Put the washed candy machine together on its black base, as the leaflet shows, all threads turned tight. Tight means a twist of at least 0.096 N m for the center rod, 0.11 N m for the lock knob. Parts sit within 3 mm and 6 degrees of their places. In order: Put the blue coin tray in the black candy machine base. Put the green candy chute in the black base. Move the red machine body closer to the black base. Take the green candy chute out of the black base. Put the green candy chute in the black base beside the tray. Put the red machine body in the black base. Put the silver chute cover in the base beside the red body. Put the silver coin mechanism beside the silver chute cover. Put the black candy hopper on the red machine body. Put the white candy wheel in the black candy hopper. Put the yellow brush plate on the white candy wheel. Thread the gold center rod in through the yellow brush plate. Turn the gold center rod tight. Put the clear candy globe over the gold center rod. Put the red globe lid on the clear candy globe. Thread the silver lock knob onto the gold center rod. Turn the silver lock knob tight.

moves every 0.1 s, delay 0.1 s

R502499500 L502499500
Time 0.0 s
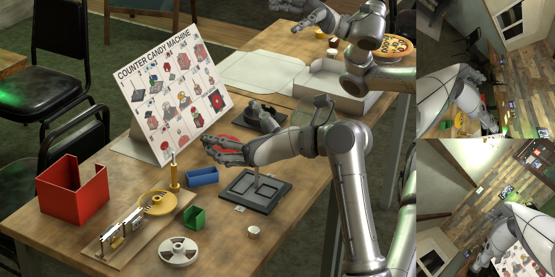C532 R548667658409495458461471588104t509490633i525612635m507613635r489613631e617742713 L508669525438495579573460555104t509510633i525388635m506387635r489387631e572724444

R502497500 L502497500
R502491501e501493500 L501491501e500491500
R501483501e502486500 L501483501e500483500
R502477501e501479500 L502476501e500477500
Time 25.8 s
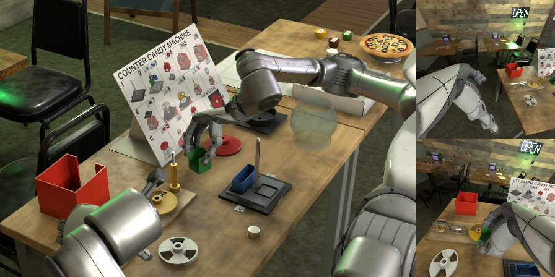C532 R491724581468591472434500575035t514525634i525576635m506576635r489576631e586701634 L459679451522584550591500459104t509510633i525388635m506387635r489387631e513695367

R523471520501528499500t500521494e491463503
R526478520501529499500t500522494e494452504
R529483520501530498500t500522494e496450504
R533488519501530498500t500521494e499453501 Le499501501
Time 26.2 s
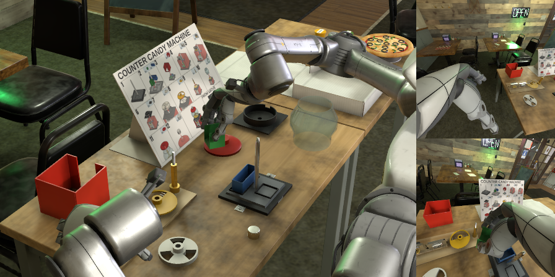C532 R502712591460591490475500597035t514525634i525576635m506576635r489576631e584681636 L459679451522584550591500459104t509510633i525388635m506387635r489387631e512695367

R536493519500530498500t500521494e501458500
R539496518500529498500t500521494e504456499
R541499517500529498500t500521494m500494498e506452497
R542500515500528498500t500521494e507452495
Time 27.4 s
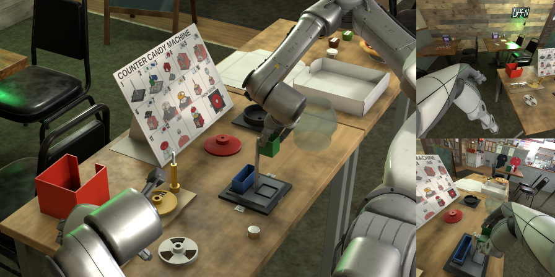C532 R535733606467592522553499585035t514525634i525576635m507576634r489576631e584649632 L459679451522584550591500459104t509510633i525388635m506387635r489387631e512695367

R502548501t499521494e483530499
R502540501t499521494
R502532500t499521494
R501521499t499521495
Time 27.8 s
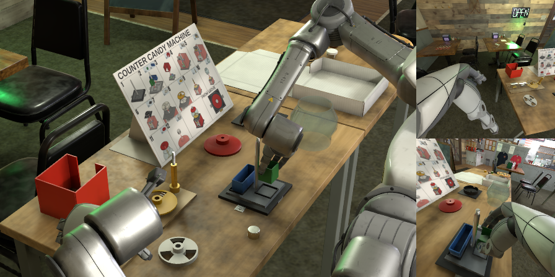C532 R535753606468592521553499585035t514525633i525576635m507576634r489576631e576660631 L459679451522584550591500459104t509510633i525388635m506387635r489387631e512695367

R501513499t499521495
Rt499521495
R502501501t499522494
Rt499522494
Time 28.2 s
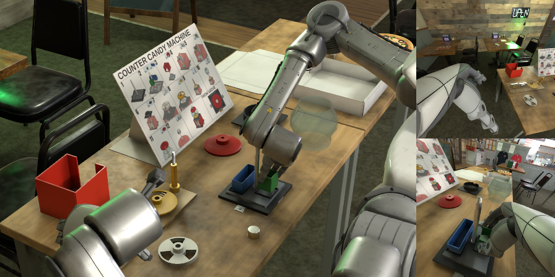C532 R535758606468592521553499585035t514525634i525576635m507576634r489576631e574665630 L459679451522584550591500459104t509510633i525388635m506387635r489387631e512695367

Rt499522494
Rt499522494
R501499500500500499500t499522494
Rt499522494
R500500499502500498500t499522494
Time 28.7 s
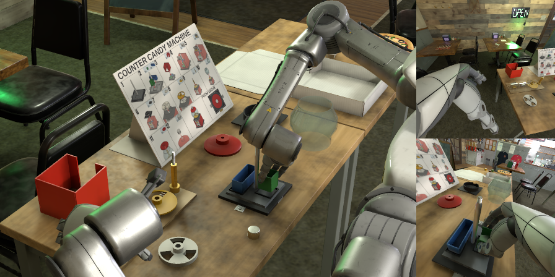C532 R535758606468592521553499585035t514525634i525576635m507576634r489576631e574665630 L459679451522584550591500459104t509510633i525388635m506387635r489387631e512695367

R500500499502500497500t499522494
R500500499502501497500t499522494
R500500500502501498500t499522494
R501501500502500498500t499522494
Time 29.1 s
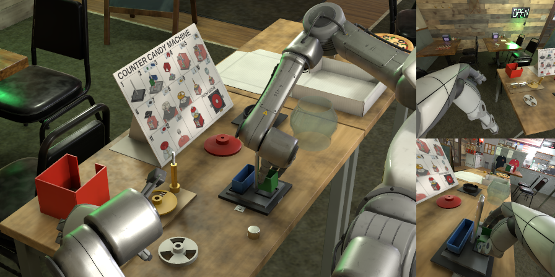C532 R535758606472593524553494584035t514525634i525576635m507576634r489576631e571666628 L459679451522584550591500459104t509510633i525388635m506387635r489387631e512695367

R501501500t499522494
R501503500501500499500t499522494
R501505500t499522494
R501506500t499522494
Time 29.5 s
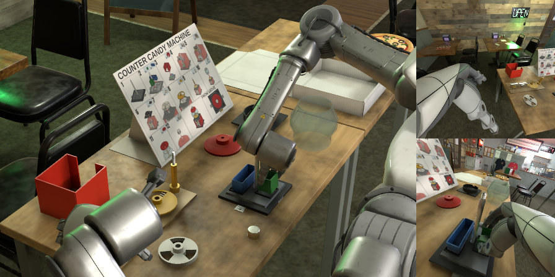C532 R535760606474593526553491584035t514525634i525576635m507576634r489576631e570667628 L459679451522584550591500459104t509510633i525388635m506387635r489387631e512695367

R501506500t499522494
R501505500t499522494
R502504500t498522494
Rt498521495
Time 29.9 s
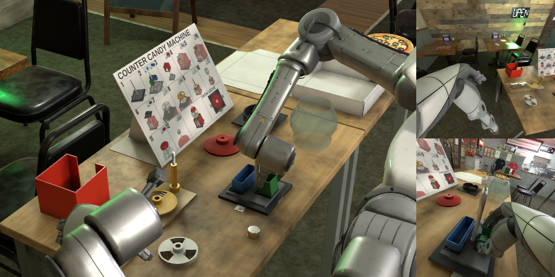C532 R535762606474593526553491584035t514525634i525576635m507576634r489575631e569668627 L459679451522584550591500459104t509510633i525388635m506387635r489387631e512695367

Rt498521495
Rt498521495
Rt498521495
Rt498516496i499490498m500496499r500498500
R501501500t499505499i500497499m500499500r500499500
Rt500499500i500501500m500501500r500501500
R502500500
Rt500499500m500501500r500501500
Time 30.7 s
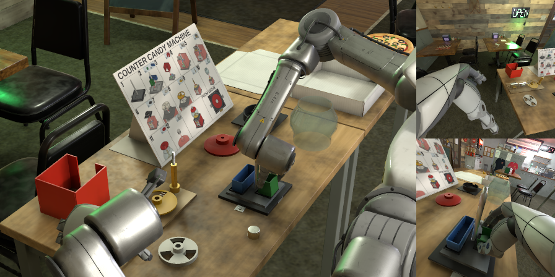C532 R535762606474593526553492584037t514524634i525577635m507577635r489576631e569669627 L459679451522584550591500459104t509510633i525388635m506387635r489387631e512695367

R501498501i500501500m500501500r500501500
Rt500497500i500503500m500503500r500503500
R501498500t499493500i500508500m500507500r500508500
R502497500t499492500i500508500m500508500r500509500
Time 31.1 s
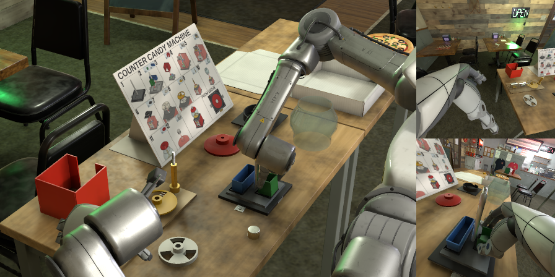C532 R535762606474593526553491584040t514523634i525579635m507579635r488578631e569668627 L459679451522584550591500459104t509510633i525388635m506387635r489387631e512695367

R501493500i500505500m500505501
R501486500m500502501
R501475500e503478499
R501465500e503463496
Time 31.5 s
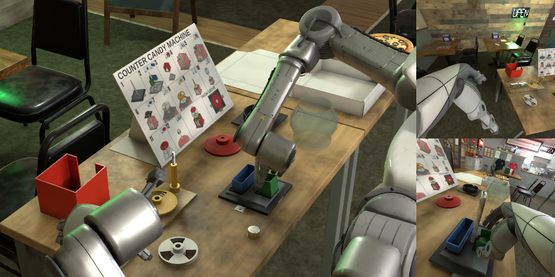C532 R535757606474593526553491584055t513515634i525586635m507586635r488587631e570663627 L459679451522584550591500459104t509510633i525388635m506387635r489387631e512695367

R501456500e507458495
R501451500e512458496
R501448500e514452493
R498449500500499500500m500501500e514454491
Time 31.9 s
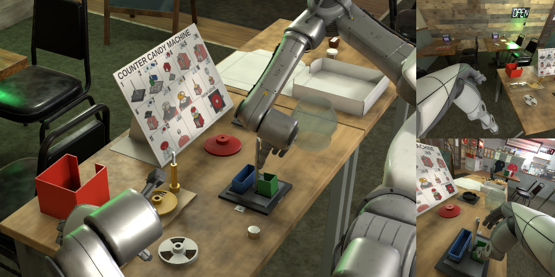C532 R535741606474593526553491584055t513515634i525586635m507586636r488587631e573649626 L459679451522584550591500459104t509510633i525388635m506387635r489387631e512695367

R490457499500495499500
R480467498500492497500
R468480496501487496500
R458491494501483495500
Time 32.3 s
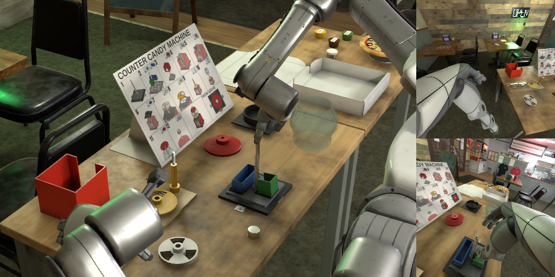C532 R530723605474593524547491588056t513515634i525586635m507587636r488587631e578634623 L459679451522584550591500459104t509510633i525388635m506387635r489387631e512695367

R452497494502481495500
R450498493502480496500
R449499493503479496500
R450499493503478496500
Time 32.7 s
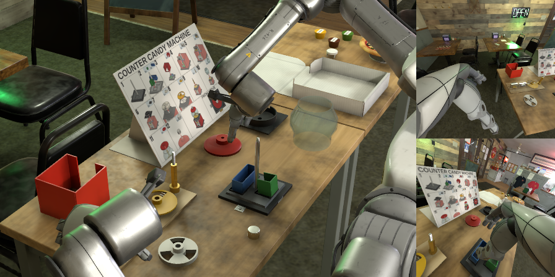C532 R510720602476595519521486597056t513515634i525586635m507587636r488587631e570633617 L458679451522584550591500459104t509510633i525388635m506387635r489387631e512695367

R450499492503478497500
R449500492504479497500
R449501493504479497500
R449502493504479498500
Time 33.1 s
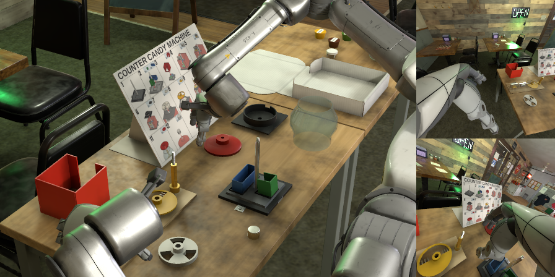C532 R488720598478596517489480598056t513515634i525586635m507587636r488587631e562635610 L459679451522584550591500459104t509510633i525388635m506387635r489387631e512695367

R450503493505478498500
R450504492505478498500
R450506492505479499500
R450508493505479500500
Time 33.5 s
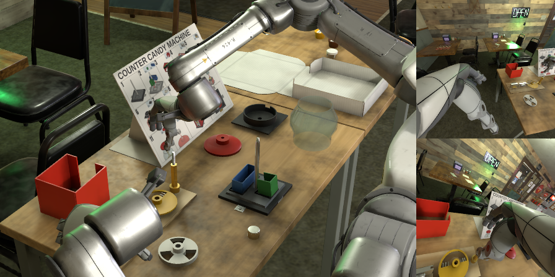C532 R465721595478596516459476588056t513515634i525586635m507587636r488587631e554639604 L459679451522584550591500459104t509510633i525388635m506387635r489387631e512695367

R450510493505479500500
R450513492505479501500
R452516493506479501500
R455520493505480501500
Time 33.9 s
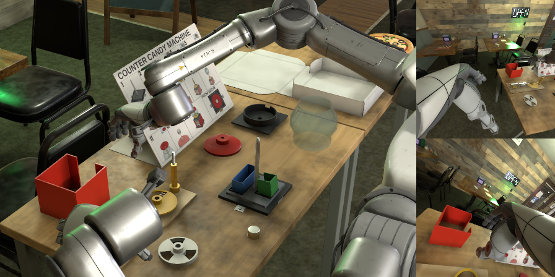C532 R443726591476596516434471569056t513515634i525586635m507587636r488587631e545649598 L459679451522584550591500459104t509510633i525388635m506387635r489387631e512695367

R462523494504484502500
R471524496503487503500
R481520497502491502500
R490514498501494502500
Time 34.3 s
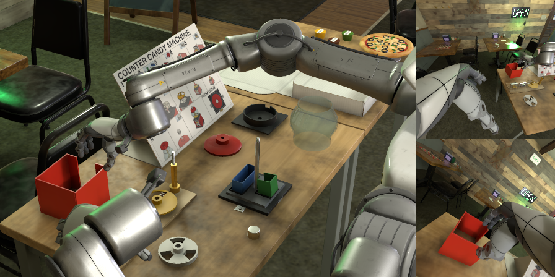C532 R425735588472595516419468549056t513515634i525586635m507587636r488587631e539662591 L459679451522584550591500459104t509510633i525388635m506387635r489387631e512695367

R497507499
R500502500
hold
hold
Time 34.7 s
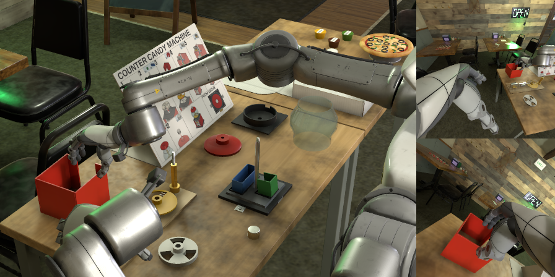C532 R422739587470594516417466544056t513515634i525586635m507587636r488587631e537666590 L459679451522584550591500459104t509510633i525388635m506387635r489387631e512695367

hold
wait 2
R503499500
hold
R502499500
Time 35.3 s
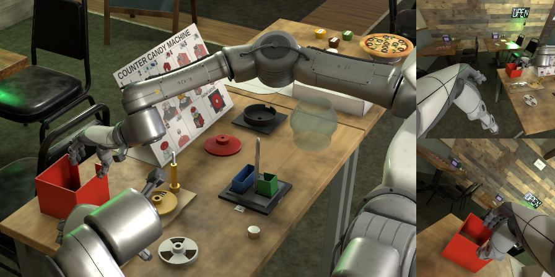C532 R422739587470594516417466544056t513515634i525586635m507587636r488587631e537666590 L459679451522584550591500459104t509510633i525388635m506387635r489387631e512695367

hold
hold
R502502500t501504501i500496500m500496500r500496500
R502507501t501507501i500495500m500493500r500495500
R502514501501500500500t501506501i500495500m500495500r500495500
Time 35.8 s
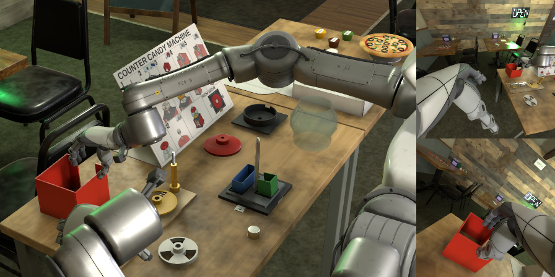C532 R422741588470594516417466545049t513518634i525583635m507584636r489584631e537667590 L459679451522584550591500459104t509510633i525388635m506387635r489387631e512695367

R503519501t501504500i500495500m500495500r500495500
R502522500t501504500i500495500m500495500r500495500
R502523500t500506499m500497500
R502521501t500501500i500499500r500499500
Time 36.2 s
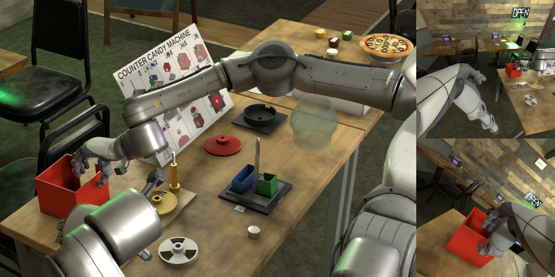C532 R422749588470594516417466544039t514523634i525578635m507578636r489579631e536672588 L459679451522584550591500459104t509510633i525388635m506387635r489387631e512695367

R502516500t500502500i500498500m500499500r500499500
R502510500t500499500i500499500
R502504500
R502501500
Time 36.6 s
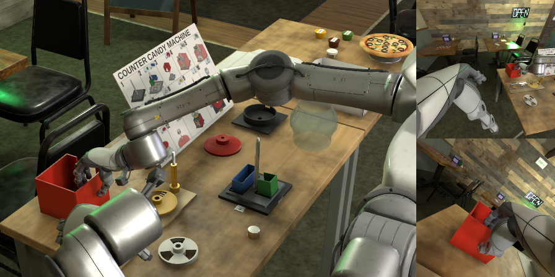C532 R422755588470594517417466544036t514524634i525576635m507577635r489577631e535677586 L459679451522584550591500459104t509510633i525388635m506387635r489387631e512695367

hold
Rt500501500
hold
Ri500498500m500498500r500498500
Rt501504500i500495500m500495500r500495500
Rt501505500i500495500m500495500r500495500
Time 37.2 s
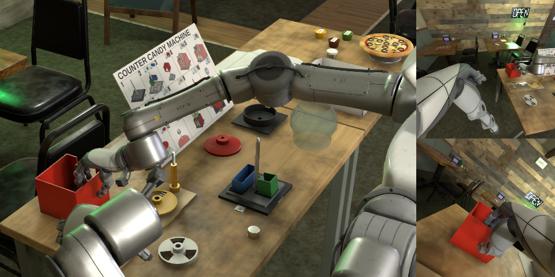C532 R422756588470594517417466544034t514525634i525575635m507576635r489576631e535677586 L459679451522584550591500459104t509510633i525388635m506387635r489387631e512695367

Ri500495500m500495500r500495500
Rt501504500i500495500m500494500r500495500
Rt501504500i500495500m500495500r500495500
Ri500495500m500494500r500495500
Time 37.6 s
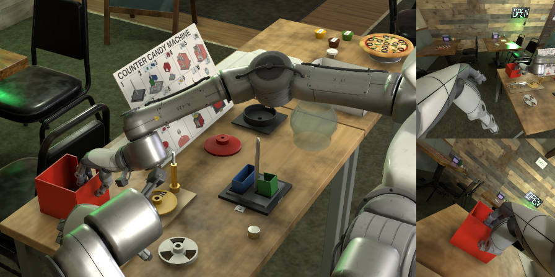C532 R422756588470594517417466544022t515531634i525568636m507568636r489569631e535677586 L459679451522584550591500459104t509510633i525388635m506387635r489387631e512695367

Rt501504500i500494500m500494500r500495500
Rt501504500i500494500m500494500r500495500
Ri500494500m500494500r500495500
Rt501504501i500494500m500494500r500495500
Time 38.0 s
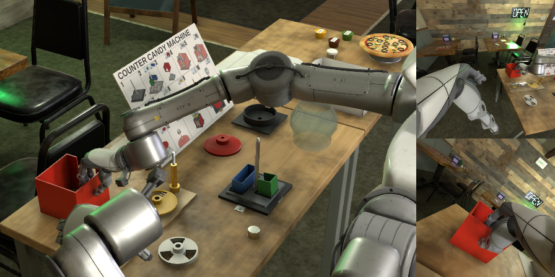C532 R422756588470594517417466544010t516535634i525562636m507561636r489563631e535677586 L459679451522584550591500459104t509510633i525388635m506387635r489387631e512695367

Rt501504501i500494500m500494500r500495500
Rt501505500r500495500
Rt500503499m500498499r500496500
Rt501513495i498492496m499496497r500493500
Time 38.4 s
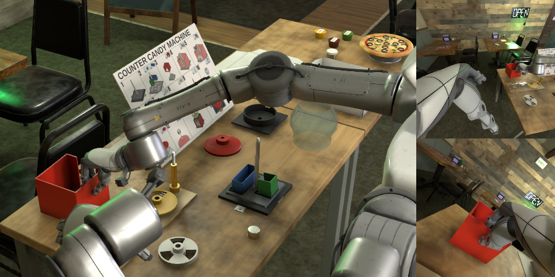C532 R422756588470594517417466544003t516538635i526557637m507556636r489558632e535677586 L459679451522584550591500459104t509510633i525388635m506387635r489387631e512695367

Rt503525490i496485493m499493496r500496498
Rt504533485i496483491m499491495r500494497
R502496500t504532486i496484493r500493497
R502493500t503531486r500494497
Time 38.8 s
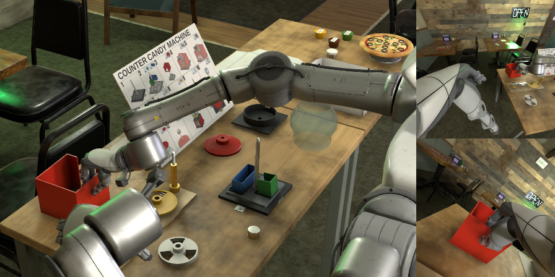C532 R422756588470594516417466544000t517540634i521555635m506555635r488556632e535678586 L459679451522584550591500459104t509510633i525388635m506387635r489387631e512695367

R502485501t503530486i502483492
R502478500t503530486i503481491r501497499
R502470500t502530486r501500500
R503467499t502530486i499482491
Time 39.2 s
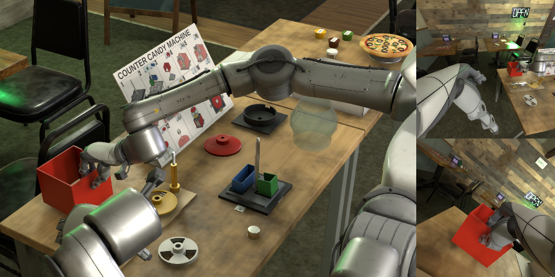C532 R422750588470594516417466544000t517541634i522556635m506555635r489554631e536674588 L459679451522584550591500459104t509510633i525388635m506387635r489387631e512695367

R502472500t502530487i499483492r500495498
R502481501t502529487
R502490500t501529487i500481492r500496498
R502495500t501529487i502480491
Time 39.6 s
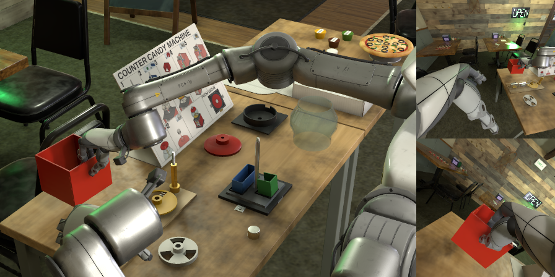C532 R423740588470594516417466544000t517541634i518556635m506555635r489553631e537667590 L459679451522584550591500459104t509510633i525388635m506387635r489387631e512695367

Rt501529487r500498499
Rt501529487i498483492r500498499
R502496501t501530487r500495498
R504491501501501501500t500529487i497484493
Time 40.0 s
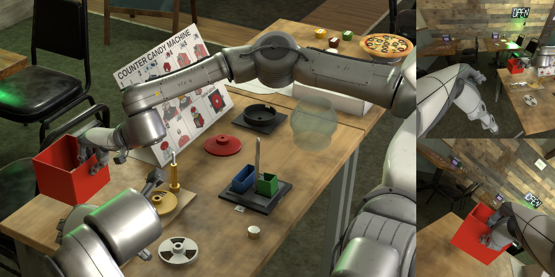C532 R423740588471594516417466544000t517541634i524556635m506555635r489556632e537667590 L459679451522584550591500459104t509510633i525388635m506387635r489387631e512695367

R506485500500502502500t500529487
R511475500500504502500t500529487r500494497
R516466501500506501500t500529487i501480491r500496498
R524461502501510500500t500529487i502479490r500498499
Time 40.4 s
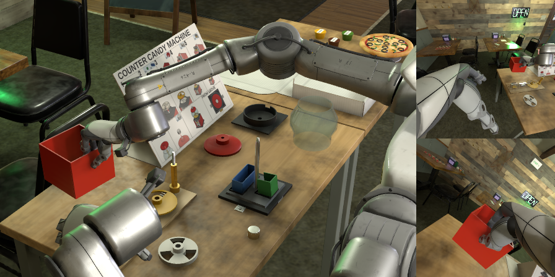C532 R425733588470594517419465548000t517541634i518556635m506554635r489552630e539662591 L458679451522584550591500459104t509510633i525388635m506387635r489387631e512695367

R531460501500513500500t499529486r500499500
R538463501500515501500t499529487i498483493r500497499
R544468503500518501500t499530486i498486493r500494497
R547474504500520500500t499530487
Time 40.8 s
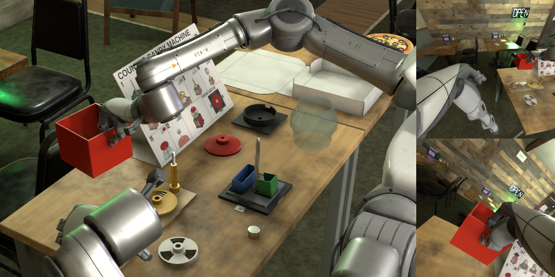C532 R439718589473594522431465563000t517540634i524555635m506555635r489555632e544647595 L459679451522584550591500459104t509510633i525388635m506387635r489387631e512695367

R549478504500521500500t499530487i498485493m500493496
R550482503501521499500t499529487i497485494r500495498
R550485503501521499500t499529487i496486494
R550488503500522500500t499530487i496488495
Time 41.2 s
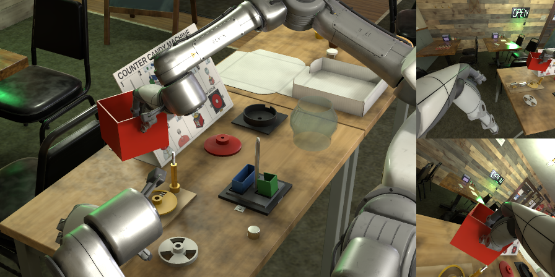C532 R460710591480594529453465581000t517540634i526556636m507555635r488555632e550635596 L459679451522584550591500459104t509510633i525388635m506387635r489387631e512695367

R551491504500522500500t499530487i497485493
R551494504501522499500t498529487i497484493
R551496504501522499500t498529487i496486494
R551498504501523500500t498530487i495488495r501494497
